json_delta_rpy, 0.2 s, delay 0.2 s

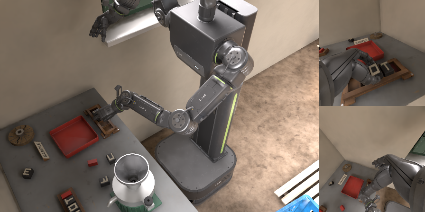R 430 -209 457, 62 23 -75, 3 -96 -26, 81, tips 13 -10 103, 18 89 104, 3 90 105, -11 90 102, -24 88 86. L 494 -189 47, 8 -53 -85, -100 0 -9, 35, tips 12 -15 104, 20 -62 105, 6 -63 105, -8 -35 47, -18 -35 43. Base. Camera 834 752 1170, -40 -54 -74, -80 59 0

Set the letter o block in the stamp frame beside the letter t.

{"left": {"position": {"x": 1.1, "y": 0.3, "z": -0.5}, "rotation": {"roll": 2.9, "pitch": 0.8, "yaw": 0.2}, "grip": 0.25}}
